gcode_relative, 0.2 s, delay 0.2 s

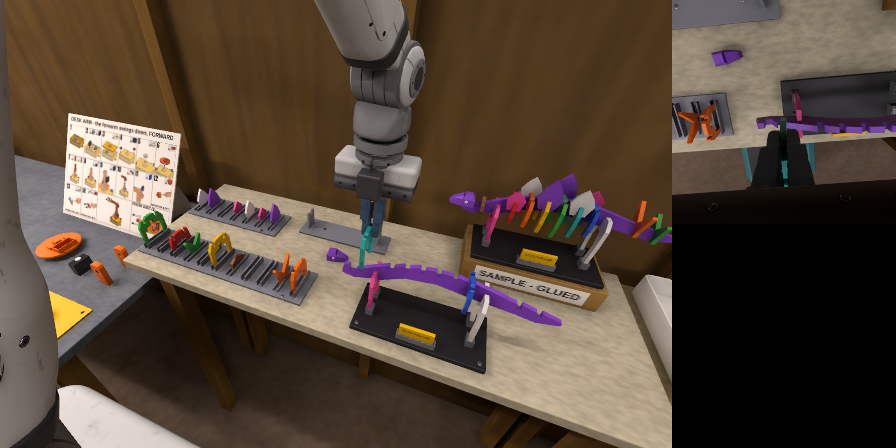R 496 -86 163, 0 1 -100, 0 -100 -1, 5. Base. Camera 109 -178 471, 74 29 -61, 37 -93 1

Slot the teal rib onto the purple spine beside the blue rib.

G91 G1 X0.5 Y-46.2 Z0.8 A0.0 B0.0 C0.0 S0.4
